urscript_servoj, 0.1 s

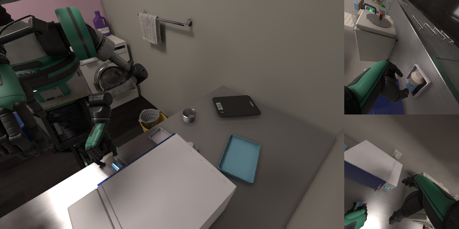R joints 85 11 -60 99 47 -110 68, 472 48 337, 0 -1 -100, 100 0 0, 96, tips 15 -12 123, 21 106 124, 4 106 125, -13 107 122, -28 104 102. L joints 3 40 -27 132 25 -60 -31, 411 120 68, 50 20 -84, -38 93 0, 23, tips 14 -20 124, 15 -73 126, 6 -43 74, -10 -40 66, -22 -39 59. Torso joints 337. Camera 818 186 568, -65 35 -68, 52 85 -6
servoj([1.4793, 0.1869, -1.0532, 1.7245, 0.8117, -1.9234, 1.1852]) # right
rq_move(0) # right
set_thumb([0.015, -0.012, 0.123]) # right
set_index([0.021, 0.106, 0.124]) # right
set_middle([0.004, 0.106, 0.125]) # right
set_ring([-0.013, 0.107, 0.122]) # right
set_little([-0.028, 0.104, 0.102]) # right
servoj([0.0479, 0.7054, -0.4733, 2.2967, 0.4423, -1.0532, -0.5463]) # left
rq_move(194) # left
set_thumb([0.014, -0.020, 0.124]) # left
set_index([0.015, -0.073, 0.126]) # left
set_middle([0.006, -0.043, 0.074]) # left
set_ring([-0.010, -0.040, 0.066]) # left
set_little([-0.022, -0.039, 0.059]) # left
set_torso([0.337])

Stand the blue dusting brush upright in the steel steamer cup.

servoj([0.0452, 0.7047, -0.4746, 2.2913, 0.4410, -1.0465, -0.5468]) # left
rq_move(193) # left
set_ring([-0.010, -0.041, 0.066]) # left
set_little([-0.021, -0.039, 0.059]) # left
